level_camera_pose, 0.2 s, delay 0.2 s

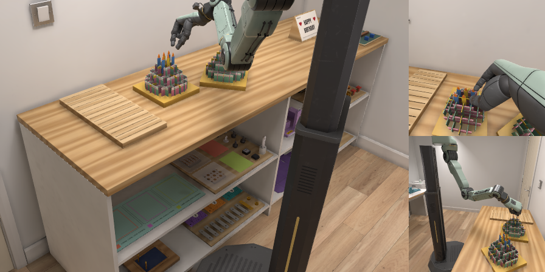R -92 692 1724, -39 87 -30, -59 1 81, 6, tips 20 38 149, 21 74 150, 8 52 90, -13 48 79. Base. Camera 914, 2 56 83, 100 -4 0
R477673681461587470441501581006t500500500i500500500m500500500r500500500 B500500500

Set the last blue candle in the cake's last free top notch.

R492668680465592481445497583019t500491500i499508500
